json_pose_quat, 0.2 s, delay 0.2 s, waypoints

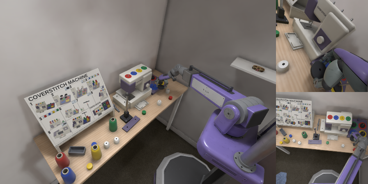R 599 -255 117, -1 0 -100, 95 32 -1, 52, tips 14 12 122, 24 78 123, 6 80 123, -8 29 64, -17 31 56. Base. Camera 203 705 921, 41 -63 -66, -79 -61 8
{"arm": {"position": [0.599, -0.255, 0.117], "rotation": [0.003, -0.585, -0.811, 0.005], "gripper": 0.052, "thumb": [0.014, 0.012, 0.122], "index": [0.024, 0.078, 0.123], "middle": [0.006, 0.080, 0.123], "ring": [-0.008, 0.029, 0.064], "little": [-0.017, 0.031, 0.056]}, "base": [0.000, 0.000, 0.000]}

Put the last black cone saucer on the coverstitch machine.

{"arm": {"position": [0.675, -0.286, 0.154], "rotation": [0.001, -0.585, -0.811, 0.004], "gripper": 0.037, "thumb": [0.014, 0.022, 0.120], "index": [0.023, 0.072, 0.122], "middle": [0.006, 0.075, 0.122], "ring": [-0.008, 0.028, 0.064], "little": [-0.016, 0.030, 0.059]}, "base": [0.000, -0.001, 0.000]}
